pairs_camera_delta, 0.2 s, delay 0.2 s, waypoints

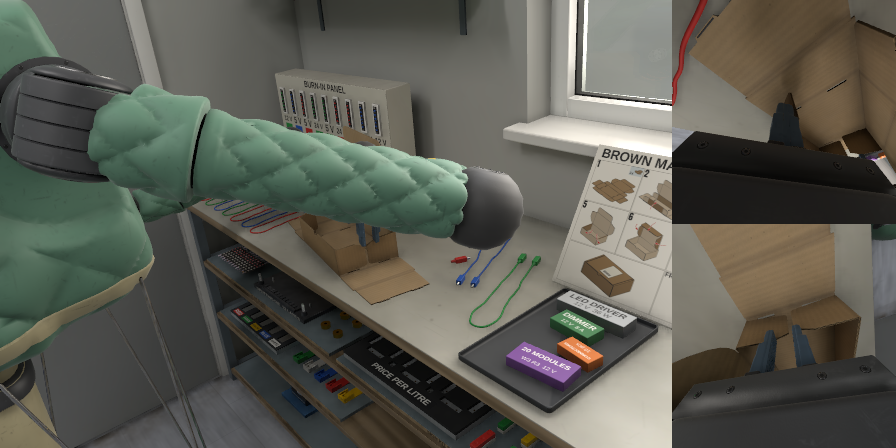R 78 34 1430, 10 82 57, -93 27 -23, 24. L -74 -23 1678, 24 97 5, 84 -19 -51, 0. Base. Camera 699, -13 -90 -41

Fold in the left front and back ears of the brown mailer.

R: position x=-2 y=+11 z=+5 rotation rx=-0.5 ry=-0.8 rz=+0.7 grip=+1 | L: position x=+37 y=+2 z=-17 rotation rx=-3.4 ry=-5.7 rz=-1.0 grip=+1 | base forward=+0 left=+0 turn_left=-0.1
